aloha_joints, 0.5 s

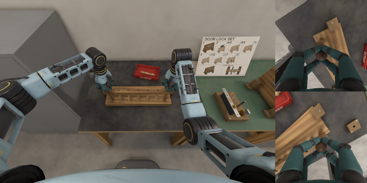R joints 33 -3 -5 80 0 -113 132, 535 -190 188, -1 0 -100, -58 -81 0, 3, tips 19 -9 130, 19 10 130, -19 7 130, -19 -6 129. L joints 67 35 -78 81 71 -85 -161, 532 179 188, 0 0 -100, 90 -43 0, 0, tips 20 8 129, 19 -8 130, -19 -6 129, -19 8 130. Torso joints 823. Base. Head 0 55. Camera 126 -1 732, 57 0 -82, 0 -100 0
[1.164, 0.611, -1.354, 1.408, 1.245, -1.491, -2.817, 0.00, 0.020, 0.008, 0.129, 0.019, -0.008, 0.130, -0.019, -0.006, 0.129, -0.019, 0.008, 0.130, 0.578, -0.048, -0.090, 1.391, 0.008, -1.972, 2.296, 0.02, 0.019, -0.009, 0.130, 0.019, 0.010, 0.130, -0.019, 0.007, 0.130, -0.019, -0.006, 0.129, 0.823, 0.000, 0.000, 0.000, -0.002, 0.961]

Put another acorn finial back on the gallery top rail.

[1.155, 0.606, -1.341, 1.401, 1.238, -1.498, -2.679, 0.13, 0.019, 0.016, 0.131, 0.019, -0.016, 0.131, -0.019, -0.017, 0.131, -0.019, 0.017, 0.131, 0.579, -0.024, -0.115, 1.390, 0.048, -1.969, 2.177, 0.08, 0.019, -0.013, 0.130, 0.019, 0.014, 0.130, -0.019, 0.012, 0.130, -0.019, -0.010, 0.130, 0.823, 0.000, 0.000, 0.000, 0.000, 0.959]
